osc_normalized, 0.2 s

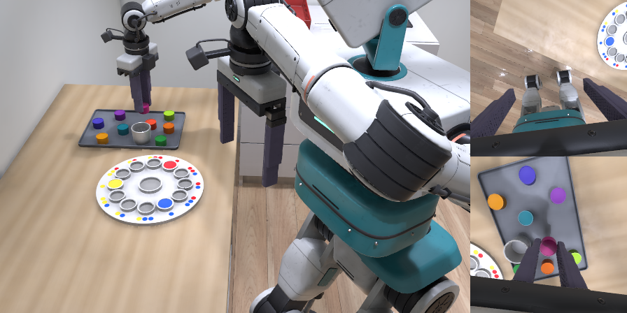R 275 -640 80, 0 -1 -100, -82 -57 1, 30. L 304 -30 302, 0 0 -100, 0 -100 0, 128. Base. Camera 660 530 790, -41 -69 -59, -87 50 2

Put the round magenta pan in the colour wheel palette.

[0.009, 0.281, 0.021, 0.000, 0.000, 0.000, 1.00, 0.000, 0.000, 0.000, 0.000, 0.000, 0.000, -1.00, 0.000, 0.000, 0.000]
